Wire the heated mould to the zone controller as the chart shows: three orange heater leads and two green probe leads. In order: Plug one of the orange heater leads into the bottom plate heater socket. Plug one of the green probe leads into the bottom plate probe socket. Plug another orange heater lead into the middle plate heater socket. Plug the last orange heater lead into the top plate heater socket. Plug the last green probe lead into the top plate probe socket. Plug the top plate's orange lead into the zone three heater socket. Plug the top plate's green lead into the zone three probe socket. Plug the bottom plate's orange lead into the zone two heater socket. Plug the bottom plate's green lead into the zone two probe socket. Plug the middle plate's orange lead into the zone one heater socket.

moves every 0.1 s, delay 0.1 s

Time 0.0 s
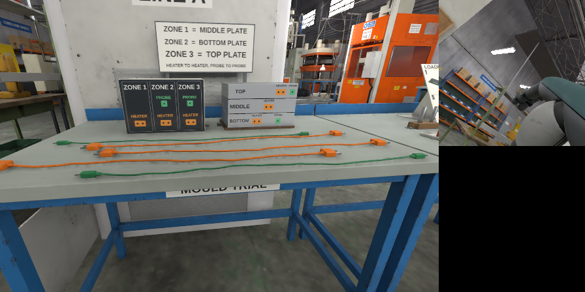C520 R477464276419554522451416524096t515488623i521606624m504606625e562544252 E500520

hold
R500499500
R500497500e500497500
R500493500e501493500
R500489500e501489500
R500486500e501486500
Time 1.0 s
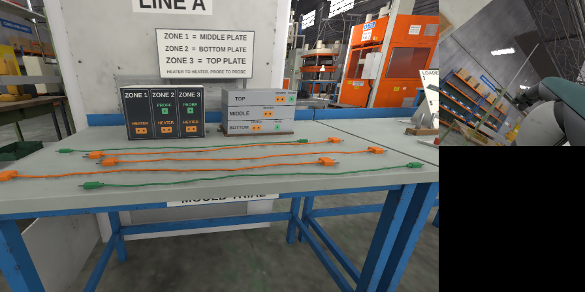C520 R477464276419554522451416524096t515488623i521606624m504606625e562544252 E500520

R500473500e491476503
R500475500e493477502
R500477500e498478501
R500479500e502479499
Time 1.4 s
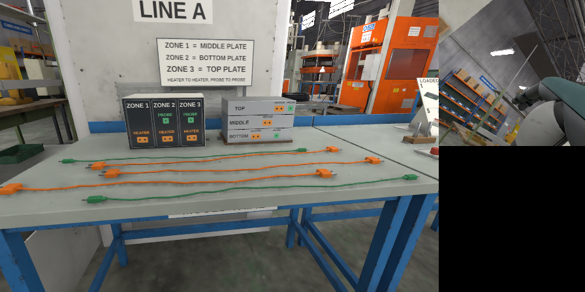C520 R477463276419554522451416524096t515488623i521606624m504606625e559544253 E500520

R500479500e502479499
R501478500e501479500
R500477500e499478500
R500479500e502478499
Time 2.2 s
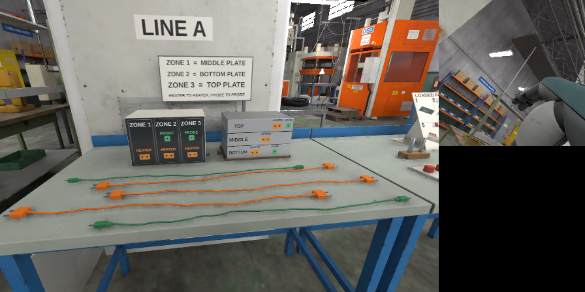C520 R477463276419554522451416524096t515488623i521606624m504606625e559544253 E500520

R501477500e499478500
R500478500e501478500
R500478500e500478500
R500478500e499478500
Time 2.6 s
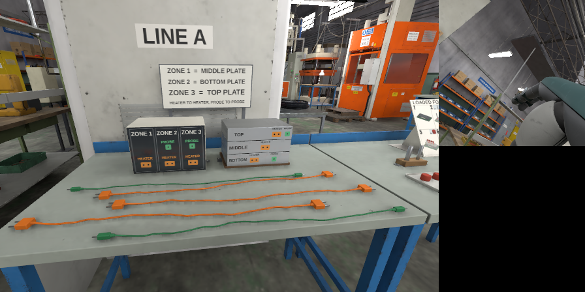C520 R477463276419554522451416524096t515488623i521606624m504606625e559544253 E500520

R500478500e500479500
R500479500e502478499
R500479500e503478499
R500478500e501478500
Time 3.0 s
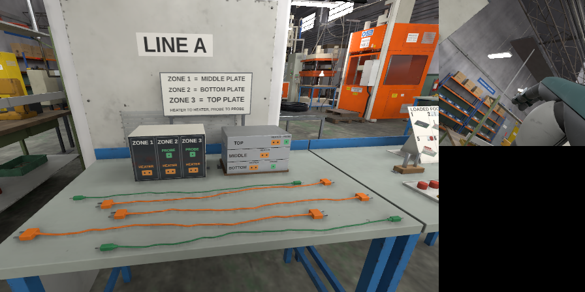C520 R477463276419554522451416524096t515488623i521606624m504606625e559544253 E500520

R501478500e501478500
R500477500e499478500
R500478500e501478500
R500478500e500478500
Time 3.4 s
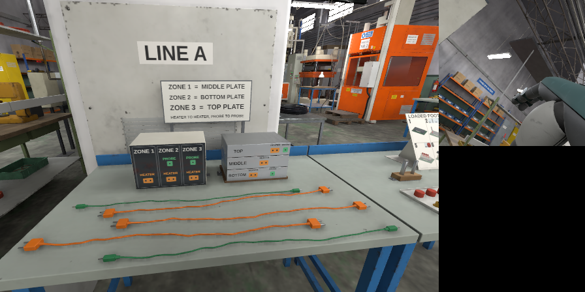C520 R477463276419554522451416524096t515488623i521606624m504606625e559544253 E500520

R501478500e499478500
R500479500e501479500
R499479500e501479500
R500479500e501479499
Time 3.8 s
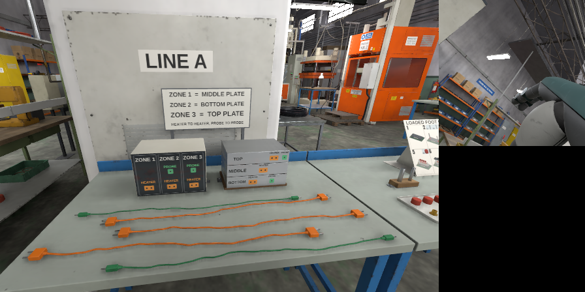C520 R477463276419554522451416524096t515488623i521606624m504606625e559544253 E500520

R500478500e499478500
R500479500e501479500
R500478500e501479500
R501478500e500478500
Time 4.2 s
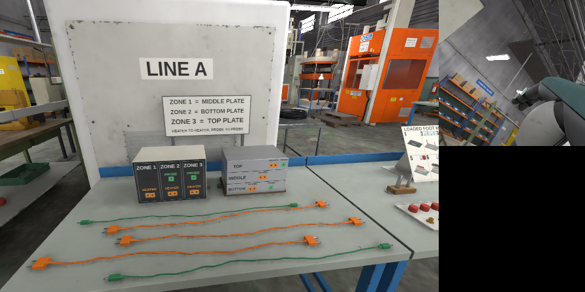C520 R477463276419554522451416524096t515488623i521606624m504606625e559544253 E500520

R500478500e499478500
R500478500e499479500
R500479500e501479499
R500480500e504479498
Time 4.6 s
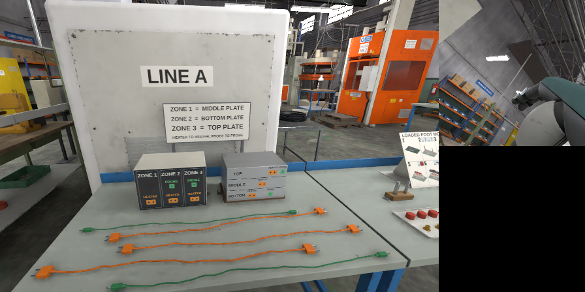C520 R477463276419554522451416524096t515488623i521606624m504606625e559544253 E500520

R500483500e509480497
R500486500e510482496
R501489500e506487498
R501492500e501492500
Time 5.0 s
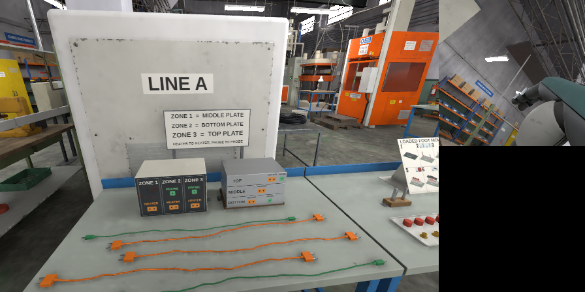C520 R477464276419554522451416524096t515488623i521606624m504606625e562544252 E500520

R500496500
hold
hold
hold
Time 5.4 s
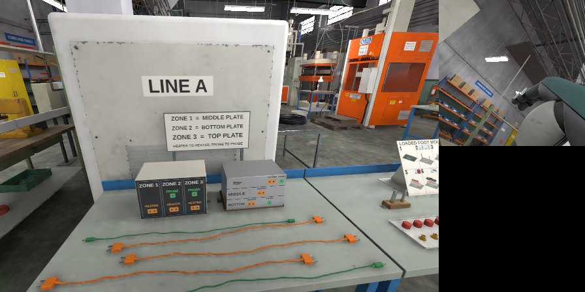C520 R477464276419554522451416524096t515488623i521606624m504606625e563544252 E500520

E497504
E484524
E464552
E447577
E442583
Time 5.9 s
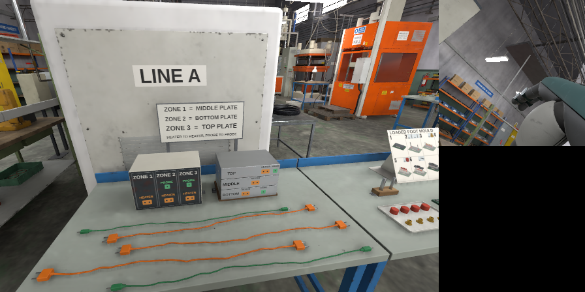C524 R474463275418554518450416522096t515488623i521606624m504606625e561543255 E497524

E454566
hold
hold
hold
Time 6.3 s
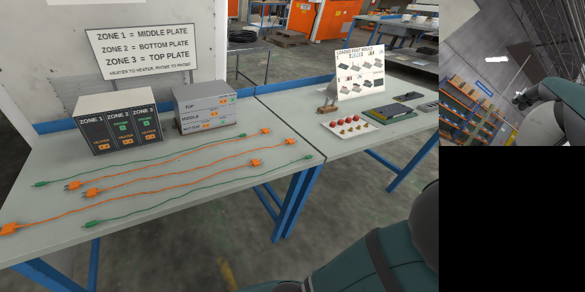C541 R465456270416554500446416511096t515488623i521606624m504606625e554536269 E486541

hold
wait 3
Rm500498500
Ri498500500m500481499
Ri496500500m500456485
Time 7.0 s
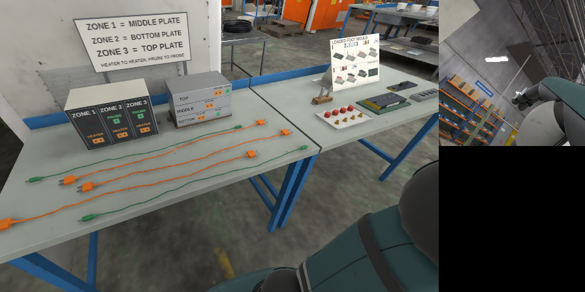C542 R465456270416554499446416510096t515488623i521606624m504606625e554536269 E485542

Ri495500500m501446462
Rm502460457
Ri498500500m502484470
Rm501496488
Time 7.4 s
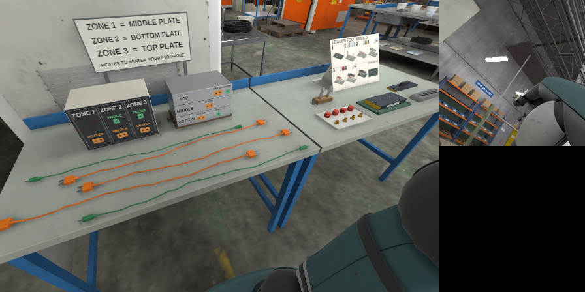C542 R465456270416554499446416510073t515488623i516604624m505548590e554536269 E485542

Rm500499494
Rt500501500i500499500m500500495
R493505505498502498500t500512501i500489501
R483514512495504496500t500513501i500487501
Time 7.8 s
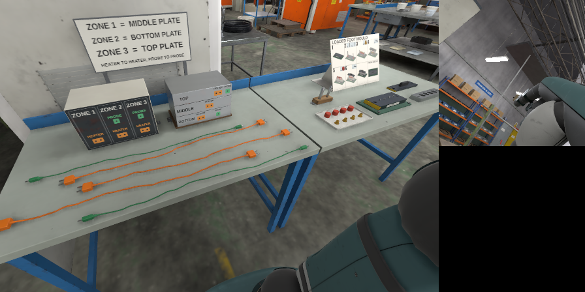C542 R465456270416554499446416510071t515488623i516605624m506544576e554536269 E485542

R470526520492507494500t500514501i500485501
R463535528489509492500t500513500i500486500
R462541534487511491500t500513500i500487500
R464544537486511490500t500512500i500490500
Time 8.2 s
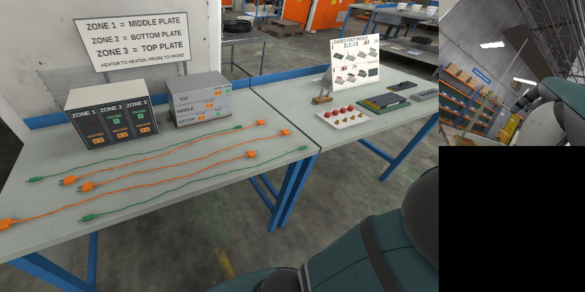C542 R454466277420561500441423524045t515505625i516586625m506544574e553536268 E485542

R468546538486511491500t501515499i501486499m500500499
R471547539486512492500t500503500i500497500m500499500
R476549540486512492500t500501500i500497500
R480551540486512493500t499497500i499504500m500500501
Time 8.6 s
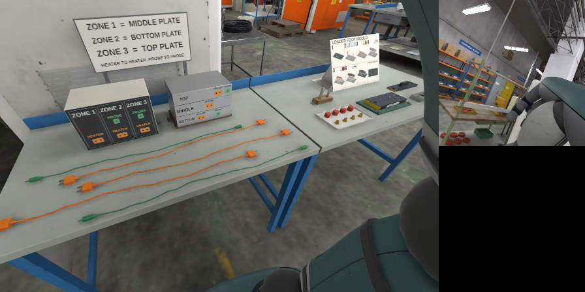C542 R440485292429570499438438548023t516520624i516572625m506544574e551536266 E485542

R483553539486512493500i499503500
R487554539486512493500
R490555538486512494500
R494557538485513494500
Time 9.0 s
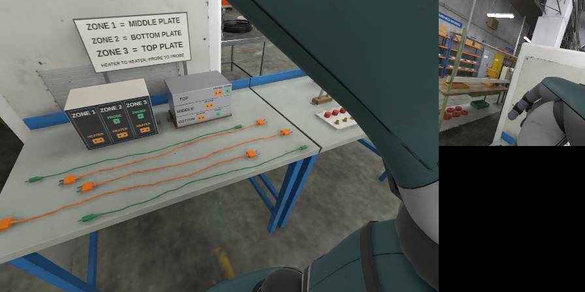C542 R433507307436577495442456569027t515517624i515576625m506544575e549535265 E485542

R498559536485513494500
R500559533486513495500
R503559530486513495500
R507560529486513495500
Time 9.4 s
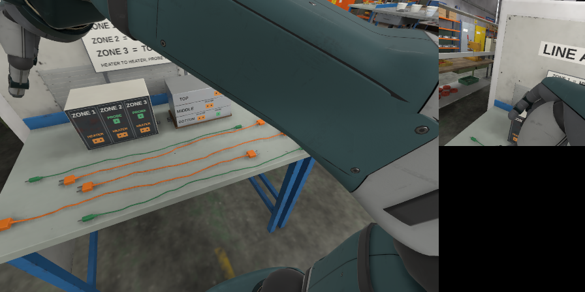C542 R431531321440579489453477585028t515517624i515576625m506544575e548535264 E485542

R510563527485514495500
R513564523485514495500
R516564519485514496500
R518563516486514496500
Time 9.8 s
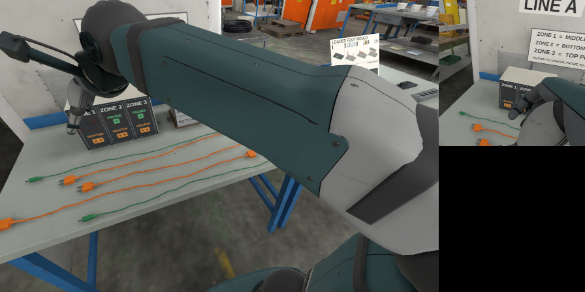C542 R434557330443580483470499595028t515517624i515576625m506544575e547535264 E485542

R518558512487513496500
R518552509488511496500
R514536506492508497500
R508517503
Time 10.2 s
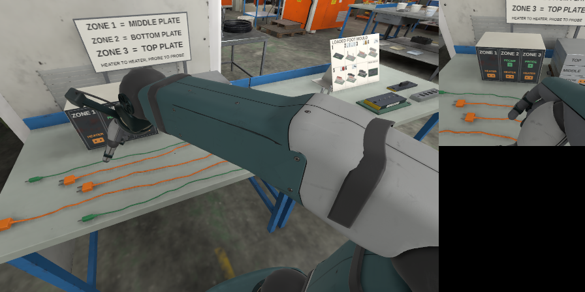C542 R440581335443580478489519598028t515517624i515576625m506544575e546535263 E485542

hold
hold
hold
hold
hold
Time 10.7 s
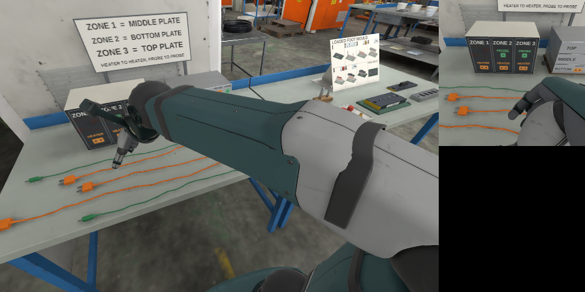C542 R442586336444580478492522597028t515517624i515576625m506544575e546535263 E485542

B501500496
B503500491
B505500483
B507500477
R500500501 B509500470
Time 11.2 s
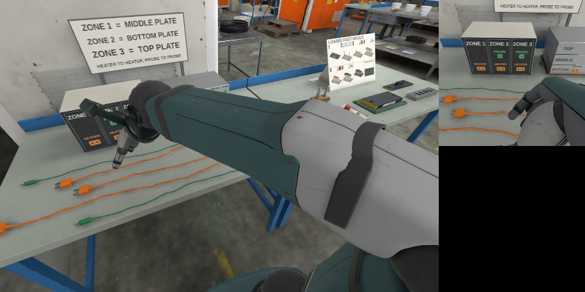C542 R442586336444580478492521597028t515517624i515576625m506544575e546535263 E485542

B511500464
B512499457
B514499452
R501500500 B516499447
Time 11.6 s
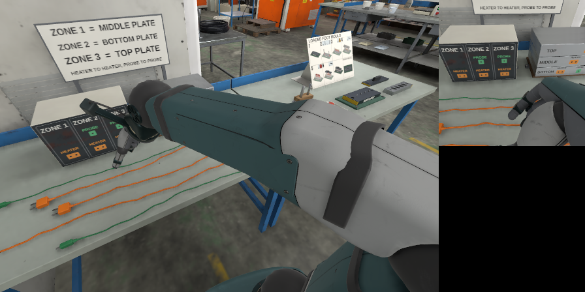C542 R442586336444580478492521597028t515517624i515576625m506544575e546535263 E485542

B518499442
B519499436
B520499432
B521498428
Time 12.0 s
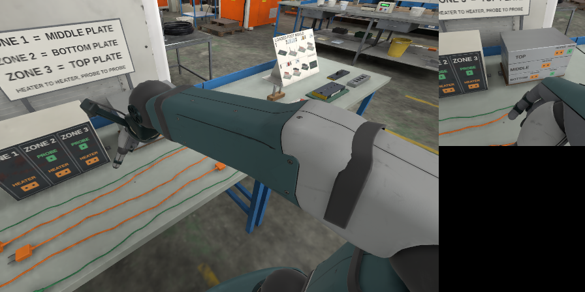C542 R443586336444580478492521597028t515517624i515576625m506544575e546535263 E485542

R501500501 B522498424
B524498421
B525498419
B525498416
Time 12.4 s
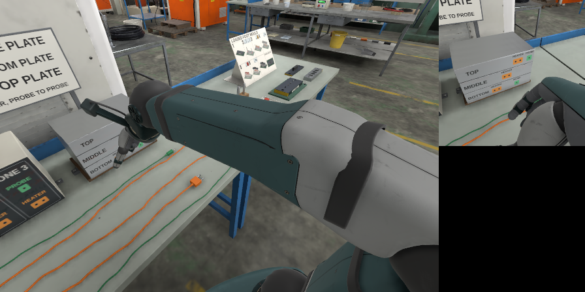C542 R443586336444580478492521597028t515517624i515576625m506544575e546535263 E485542

B525498414
R501499500500501500500 B526498412
B527497411
R500500501 B527497410
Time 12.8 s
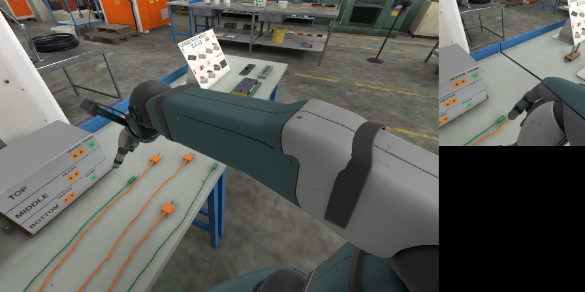C542 R443586336444580478492521597028t515517624i515576625m506544575e546535263 E485542

R500500500500500500500 B526497412
B526497413
B526497413
B526497415
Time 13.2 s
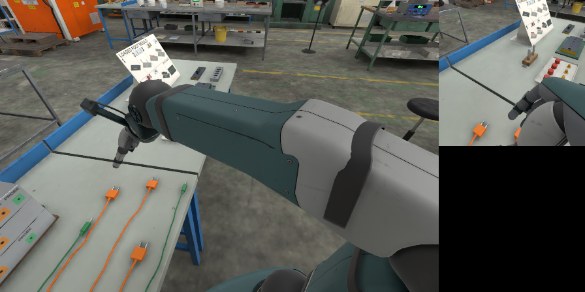C542 R443586336444580478492522597028t515517624i515576625m506544575e546535263 E485542

B525498417
B524498420
B523498421
B523498423
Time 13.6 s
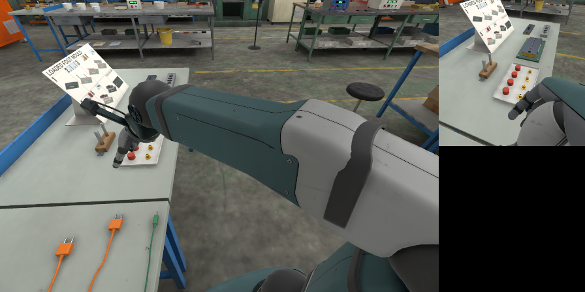C542 R443586336444580478492522597028t515517624i515576625m506544575e546535263 E485542

B521498428
B520498433
B518498437
B517498442
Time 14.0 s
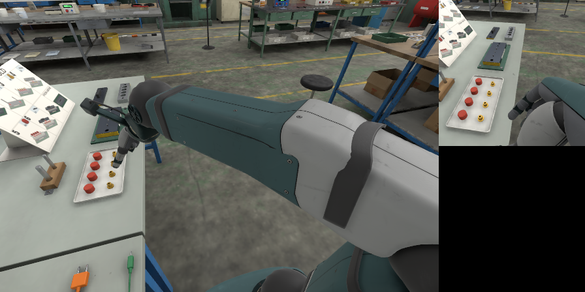C542 R443586336444580478492522597028t515517624i515576625m506544575e546535263 E485542

R500500500 B516498447
B514498453
B512499459
B510499464
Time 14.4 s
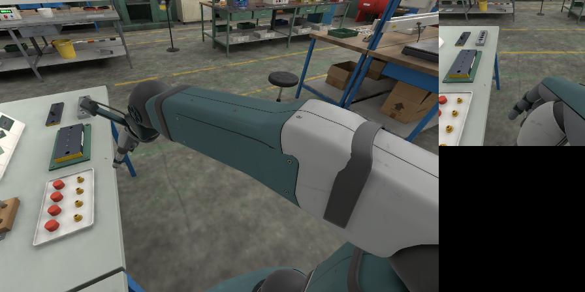C542 R443586336444580478492522597028t515517624i515576625m506544575e546535263 E485542

B509499469
R500500500 B507499475
B504499483
B502499489
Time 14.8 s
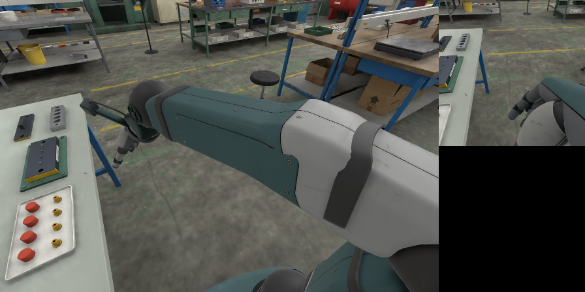C542 R443586336444580478492522597028t515517624i515576625m506544575e546535263 E485542

R500500499
hold
hold
B500500500
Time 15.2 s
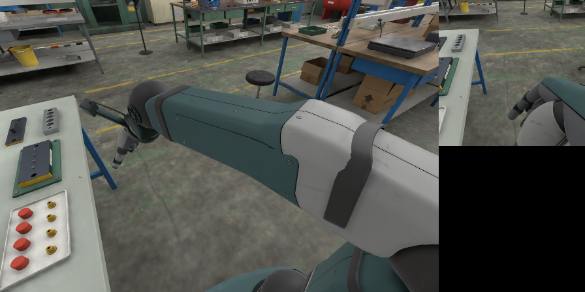C542 R442586336444580478492522597028t515517624i515576625m506544575e546535263 E485542

B503500502
B510500507
B519500515
B528501525
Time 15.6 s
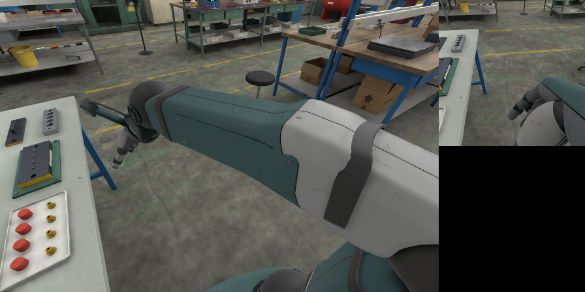C542 R442585336444580478492522597028t515517624i515576625m506544575e545535264 E485542

B537501534
R499500500500500500500 B545502540
B552503545
R499500500 B558504550
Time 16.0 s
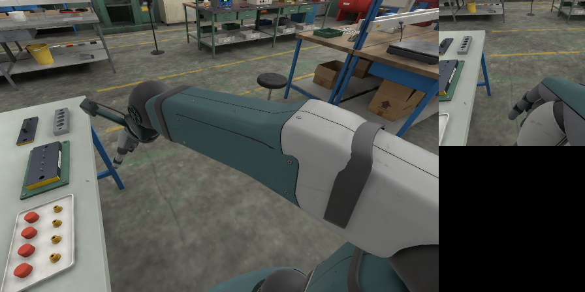C542 R442586336444579478492522597028t515517624i515576625m506544575e545535263 E485542

B564504551
B568505552
B572505554
B574505554
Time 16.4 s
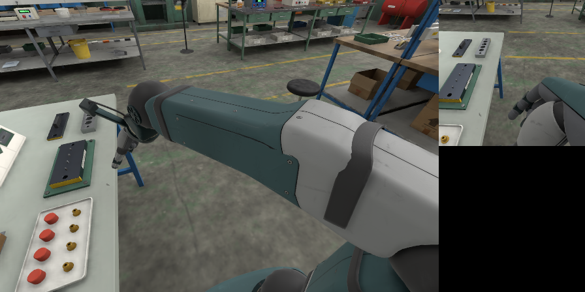C542 R442586336443579478492522597028t515517624i515576625m506544575e546535263 E485542

B574505552
B573505552
B572505550
B569505547
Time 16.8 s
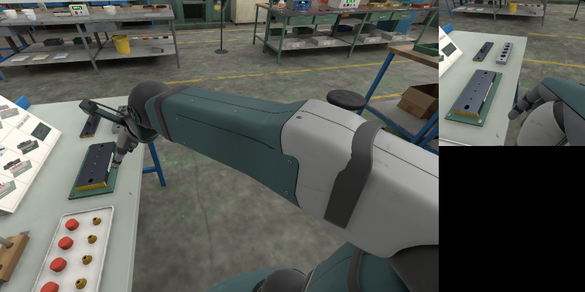C542 R442586336444579478492522597028t515517624i515576625m506544575e546535263 E485542

B565504543
B559504538
B553503534
B546503530
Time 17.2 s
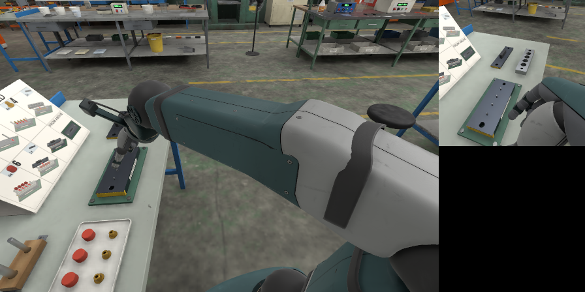C542 R442586336444579478492522597028t515517624i515576625m506544575e546535263 E485542

B539502524
B530502519
R501500500 B521502512
B512501506
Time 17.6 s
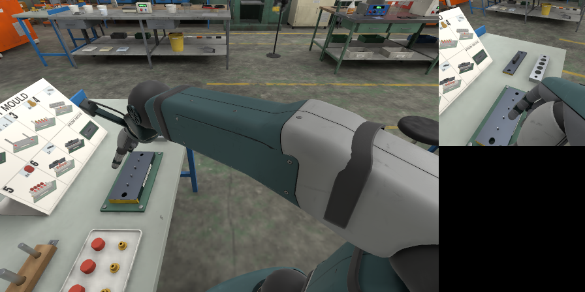C542 R442586336444579477492522597028t515517624i515576625m506544575e546535263 E485542

hold
hold
hold
hold
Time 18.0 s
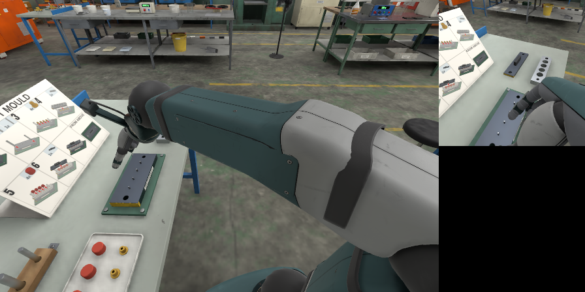C542 R442586336444579478492522597028t515517624i515576625m506544575e546535263 E485542

hold
hold
hold
hold
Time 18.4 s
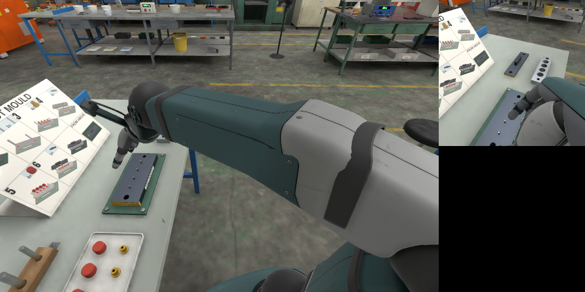C542 R442586336444579478492522597028t515517624i515576625m506544575e546535263 E485542

B500500500
B500500503
B501500510
B502500519
